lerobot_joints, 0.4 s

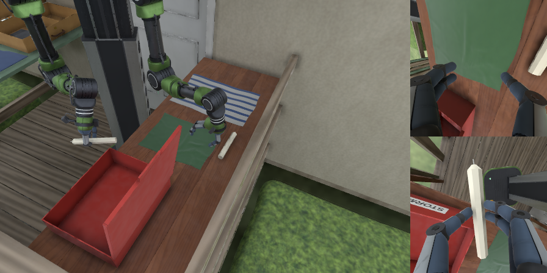R joints -39 -5 122 -26 -94 -150, 374 -49 146, -13 -14 -98, -99 3 13, 19, tips 0 -18 145, 12 17 146, -12 17 146. L joints 39 -1 110 -5 -98 -158, 346 413 101, -22 -42 -88, 41 78 -47, 80, tips 0 49 146, 12 -48 147, -12 -48 147. Torso joints 692. Base. Camera 1145 332 973, -68 8 -73, 8 100 4
{"right_j1.pos": -38.9, "right_j2.pos": -5.5, "right_j3.pos": 121.7, "right_j4.pos": -25.7, "right_j5.pos": -93.8, "right_j6.pos": -149.8, "right_grip.pos": 15, "right_thumb_x.pos": 0.0, "right_thumb_y.pos": -18.4, "right_thumb_z.pos": 144.5, "right_index_x.pos": 11.5, "right_index_y.pos": 17.2, "right_index_z.pos": 145.7, "right_middle_x.pos": -11.5, "right_middle_y.pos": 17.3, "right_middle_z.pos": 145.7, "left_j1.pos": 38.9, "left_j2.pos": -1.3, "left_j3.pos": 109.9, "left_j4.pos": -4.6, "left_j5.pos": -97.7, "left_j6.pos": -157.5, "left_grip.pos": 63, "left_thumb_x.pos": 0.0, "left_thumb_y.pos": 49.4, "left_thumb_z.pos": 145.8, "left_index_x.pos": 11.5, "left_index_y.pos": -47.5, "left_index_z.pos": 146.6, "left_middle_x.pos": -11.5, "left_middle_y.pos": -48.0, "left_middle_z.pos": 146.7, "t1.pos": 691.7, "forward.pos": 0.0, "left.pos": 0.0, "turn_left.pos": 0.0}

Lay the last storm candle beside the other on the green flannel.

{"right_j1.pos": -38.9, "right_j2.pos": -5.5, "right_j3.pos": 121.7, "right_j4.pos": -25.7, "right_j5.pos": -93.8, "right_j6.pos": -149.8, "right_grip.pos": 3, "right_thumb_x.pos": 0.0, "right_thumb_y.pos": -6.6, "right_thumb_z.pos": 140.6, "right_index_x.pos": 11.5, "right_index_y.pos": 7.7, "right_index_z.pos": 142.6, "right_middle_x.pos": -11.5, "right_middle_y.pos": 7.6, "right_middle_z.pos": 142.3, "left_j1.pos": 40.0, "left_j2.pos": -2.2, "left_j3.pos": 110.2, "left_j4.pos": -8.8, "left_j5.pos": -92.1, "left_j6.pos": -158.8, "left_grip.pos": 45, "left_thumb_x.pos": 0.0, "left_thumb_y.pos": 38.4, "left_thumb_z.pos": 145.8, "left_index_x.pos": 11.5, "left_index_y.pos": -35.5, "left_index_z.pos": 146.7, "left_middle_x.pos": -11.5, "left_middle_y.pos": -36.0, "left_middle_z.pos": 146.7, "t1.pos": 691.7, "forward.pos": -0.1, "left.pos": -0.2, "turn_left.pos": 0.0}
